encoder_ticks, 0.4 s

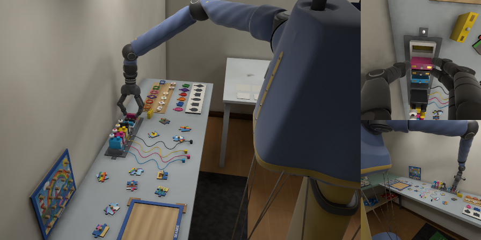R joints 88 51 -124 71 -52 18 -67, 807 -543 870, 0 16 -99, -100 -2 0, 48, tips 0 -35 176, 15 35 178, -15 35 178. Torso joints 876. Base. Camera 265 1012 1842, 14 -84 -53, -99 -17 1
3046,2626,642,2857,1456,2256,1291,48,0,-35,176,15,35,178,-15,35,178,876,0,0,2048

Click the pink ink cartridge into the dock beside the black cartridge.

3035,2621,643,2848,1465,2256,1289,32,0,-9,167,15,14,172,-15,14,172,876,0,0,2048
